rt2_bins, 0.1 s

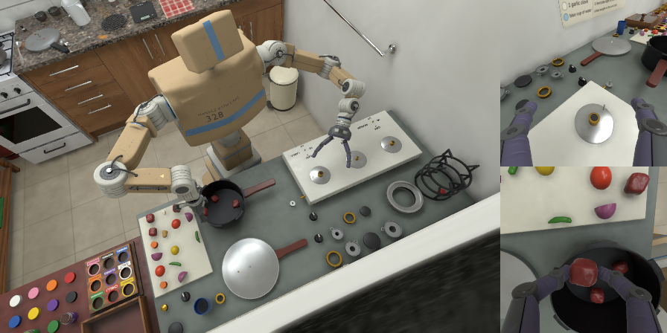R 345 -304 935, 2 -1 -100, -95 31 -2, 30, tips 0 -23 146, 0 24 146. L 472 271 984, 49 -69 -53, -82 -58 0, 126, tips 0 75 146, 0 -74 147. Base. Camera 779 -244 1970, -43 19 -88, 54 84 -8

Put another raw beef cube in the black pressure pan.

0 117 135 117 128 128 128 224 128 128 128 128 128 128 128 128 128 128 128 128 0 128 128 128 128 128 128 128 128 128
